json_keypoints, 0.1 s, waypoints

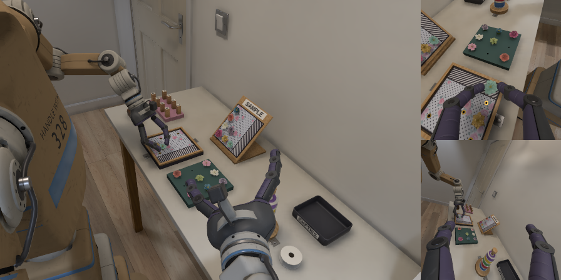R 350 -233 372, 35 93 -7, 86 -29 43, 126, tips 0 -74 146, 0 74 147. L 350 251 73, 36 -53 -76, -83 -56 0, 22, tips 0 19 146, 0 -19 146. Base. Camera 157 -562 718, 33 73 -60, 92 -38 5
{"right": {"points": [307.7, -345.1, 380.8, 287.1, -212.0, 341.0, 412.1, -253.9, 403.9], "thumb": [0.0, -74.4, 146.1], "index": [0.0, 73.6, 146.7]}, "left": {"points": [306.8, 314.4, 165.1, 333.0, 238.9, 73.2, 367.7, 262.2, 73.4], "thumb": [0.0, 19.4, 145.7], "index": [0.0, -19.1, 146.3]}, "base": [0.0, 0.0, 0.000]}

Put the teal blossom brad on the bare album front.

{"right": {"points": [307.9, -345.4, 380.5, 287.3, -212.3, 340.5, 412.3, -254.3, 403.5]}, "left": {"points": [303.8, 343.7, 143.2, 335.8, 272.2, 51.2, 358.7, 287.7, 51.4], "thumb": [0.0, 16.9, 144.9], "index": [0.0, -16.7, 145.5]}, "base": [0.5, -0.4, 0.000]}
